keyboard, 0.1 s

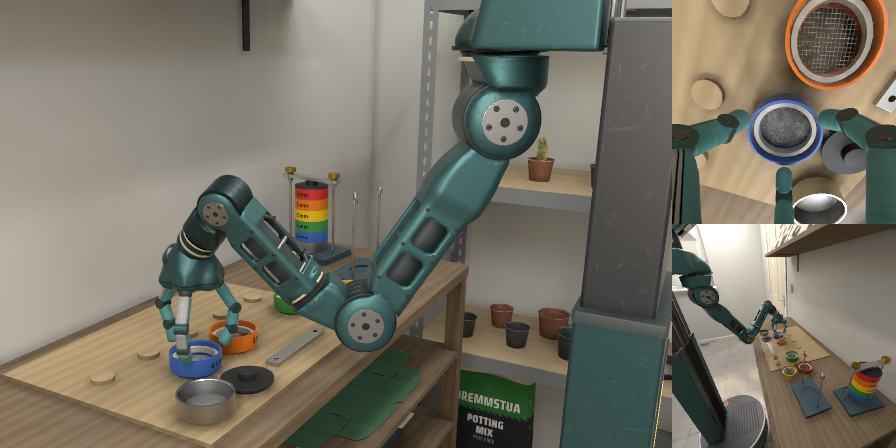R -214 453 1018, 0 100 0, 83 0 -56, 77, tips 0 -47 152, 41 24 153, -41 24 153. Base. Camera 509, 0 25 97, 100 -2 0

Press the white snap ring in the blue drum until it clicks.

-
